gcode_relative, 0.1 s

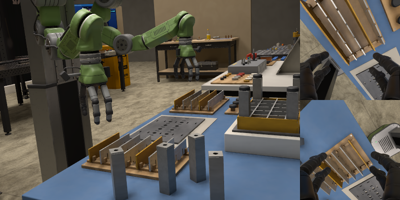R 408 -412 154, -1 0 -100, -83 56 1, 94, tips 18 -57 147, 18 53 147, -18 53 147, -18 -53 147. L 431 258 155, -1 -1 -100, 83 -56 -1, 94, tips 18 57 147, 18 -53 147, -18 -53 147, -18 53 147. Base. Camera 988 -1152 385, -46 86 -21, 89 46 -7

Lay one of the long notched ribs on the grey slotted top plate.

T1 G91 G1 X7.2 Y12.1 Z-8.5 A-0.3 B0.0 C7.9 S78.1
T1 M100 (thumb) 0.0 2.4 0.2
T1 M100 (index) 0.0 -2.2 0.2
T1 M100 (middle) 0.0 -2.2 0.2
T1 M100 (ring) 0.0 2.2 0.2
T2 G91 G1 X-0.9 Y20.0 Z-8.5 A0.4 B-0.1 C7.8 S79.4
T2 M100 (thumb) 0.0 -3.2 0.0
T2 M100 (index) 0.0 3.5 0.0
T2 M100 (middle) 0.0 3.5 0.0
T2 M100 (ring) 0.0 -3.5 0.0
